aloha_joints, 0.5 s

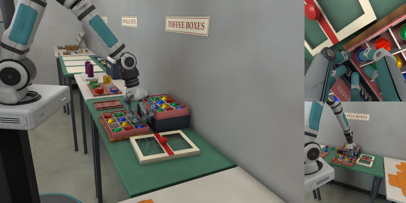R joints -16 16 126 -18 25 -87, 528 105 67, 28 -5 -96, -45 88 -18, 39, tips 0 -28 147, 26 -9 147, 16 22 146, -16 22 146, -27 -8 147. Torso joints 605. Base. Camera 631 -783 473, -6 94 -34, 100 8 3
[-0.284, 0.272, 2.199, -0.308, 0.429, -1.516, 0.24, 0.000, -0.028, 0.147, 0.026, -0.009, 0.147, 0.016, 0.022, 0.146, -0.016, 0.022, 0.146, -0.027, -0.008, 0.147, 0.605, 0.000, 0.000, 0.000]

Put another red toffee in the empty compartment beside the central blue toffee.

[-0.321, 0.373, 2.028, -0.299, 0.762, -1.304, 0.24, 0.000, -0.028, 0.147, 0.026, -0.009, 0.147, 0.016, 0.022, 0.146, -0.015, 0.022, 0.145, -0.026, -0.008, 0.147, 0.605, 0.000, 0.000, 0.000]
